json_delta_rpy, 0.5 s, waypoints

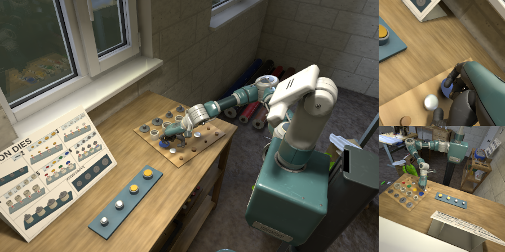R 510 -214 50, 0 0 -100, 98 21 0, 25, tips 16 19 107, 16 75 108, 7 44 74, -10 40 66, -21 39 59. Base. Camera 118 525 889, 30 -70 -65, -90 -44 6

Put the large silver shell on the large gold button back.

{"arm": {"position": {"x": -2.7, "y": -0.6, "z": -34.3}, "rotation": {"roll": -0.3, "pitch": -0.2, "yaw": -0.5}, "grip": 0.25, "thumb": {"thumb_x": 0.0, "thumb_y": 0.1, "thumb_z": 0.0}, "index": {"index_x": -0.2, "index_y": 0.1, "index_z": 0.0}, "middle": {"middle_x": 0.0, "middle_y": 0.1, "middle_z": -0.2}, "ring": {"ring_x": 0.0, "ring_y": 0.1, "ring_z": -0.1}, "little": {"little_x": 0.0, "little_y": 0.4, "little_z": -0.1}}, "base": {"forward": 0.0, "left": -0.1, "turn_left": 0.0}}
